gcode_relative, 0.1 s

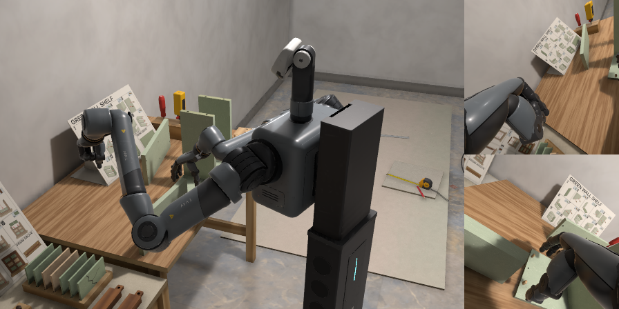R 521 19 99, 0 4 -100, 99 17 0, 81, tips 17 -1 124, 28 95 125, 6 98 124, -17 99 121. L 561 355 301, 0 1 -100, -97 25 1, 0, tips 23 -43 81, 23 -47 124, 6 -44 75, -13 -40 67. Base. Camera -660 1115 1092, 57 -66 -48, -76 -65 -1

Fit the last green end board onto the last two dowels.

T1 G91 G1 X-1.0 Y0.5 Z1.4 A3.8 B0.9 C0.2 S60.8
T1 M100 (index) -0.1 -3.4 0.1
T1 M100 (middle) 0.0 -4.6 -0.1
T1 M100 (ring) 0.4 -3.9 0.0
